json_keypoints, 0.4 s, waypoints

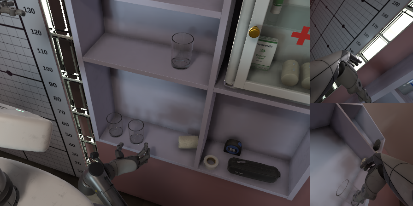R 565 1 110, 95 19 -25, 19 -98 1, 82, tips 11 2 134, 25 100 135, 7 101 135, -11 101 131. L 533 324 670, 78 -60 -19, -61 -79 2, 104, tips 9 10 133, 25 -112 135, 7 -113 135, -11 -113 131. Camera -70 -312 1048, 67 24 -70, 34 -94 1
{"right": {"points": [451.4, -21.2, 140.6, 555.4, 51.5, 110.2, 575.3, -49.0, 110.7], "thumb": [10.6, 1.8, 133.6], "index": [25.2, 100.3, 135.2], "middle": [6.8, 100.5, 135.1], "ring": [-11.5, 100.7, 131.1]}, "left": {"points": [440.1, 396.2, 692.5, 495.5, 274.8, 671.7, 570.9, 372.9, 668.8], "thumb": [8.8, 9.9, 133.1], "index": [24.9, -112.5, 134.8], "middle": [6.5, -112.5, 135.3], "ring": [-11.3, -113.2, 131.3]}}

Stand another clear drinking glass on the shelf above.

{"right": {"points": [480.3, -9.7, 87.7, 583.6, 63.6, 56.5, 604.1, -36.8, 56.8], "thumb": [10.1, 1.6, 133.6], "index": [25.2, 100.5, 135.2], "middle": [6.8, 100.7, 135.1], "ring": [-11.4, 100.8, 131.1]}, "left": {"points": [440.1, 396.4, 692.3, 495.5, 275.0, 671.5, 571.0, 373.0, 668.8]}}
